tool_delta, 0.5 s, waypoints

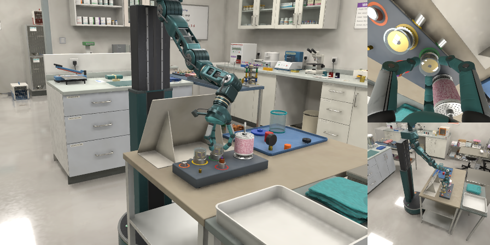R 135 413 1199, 0 100 0, 71 0 70, 46, tips 0 -30 153, 28 16 153, -28 16 153. Base. Camera 508, 0 26 97, 100 -1 0

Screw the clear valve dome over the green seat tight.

R501500501501500417494t500503500i496498500m503498500 B500500500
